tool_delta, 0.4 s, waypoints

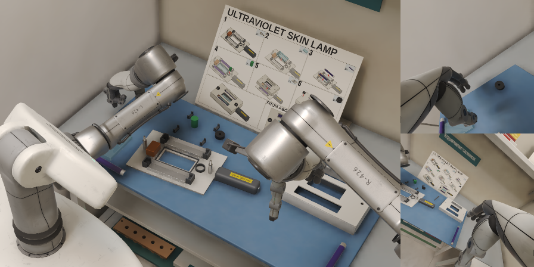R 184 947 821, 0 100 0, 60 0 80, 104, tips 9 -10 133, 25 112 135, 7 113 135, -11 113 131. L -172 1227 1366, 0 100 0, 86 0 -52, 60, tips 12 -13 134, 26 -89 136, 7 -89 136, -11 -43 72. Base. Camera 1315, 1 70 72, 100 -2 0

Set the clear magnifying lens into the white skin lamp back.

R500500500500500500500 L489502489500500499500t500500500i500500500m500500500r500500500 B500500500
